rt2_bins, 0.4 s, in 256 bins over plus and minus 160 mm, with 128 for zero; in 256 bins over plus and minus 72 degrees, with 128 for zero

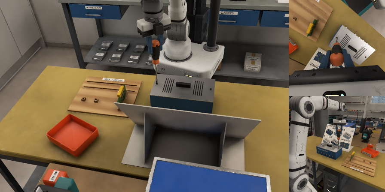R 522 110 1148, 1 0 -100, -81 58 0, 31. Camera 1295 542 1712, -62 -40 -67, -49 87 -7

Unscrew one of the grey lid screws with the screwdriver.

0 127 128 124 128 128 181 254
